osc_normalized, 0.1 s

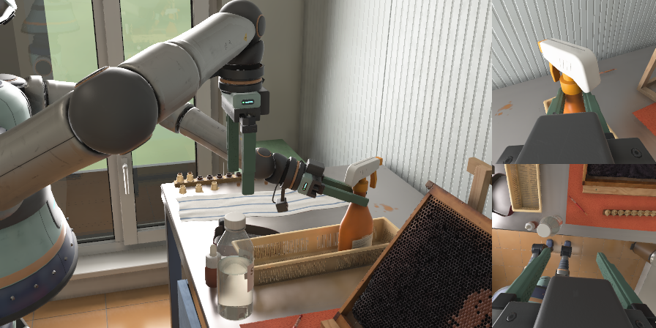R 437 -184 318, 0 0 -100, 0 -100 0, 80. L 757 20 147, 90 -32 -30, -34 -94 0, 28. Camera 234 -959 660, 25 89 -37, 96 -26 0

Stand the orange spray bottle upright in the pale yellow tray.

[0.000, 0.000, 0.000, 0.000, 0.000, 0.000, -1.00, 0.003, 0.000, -0.005, -0.002, 0.005, -0.007, 0.41]
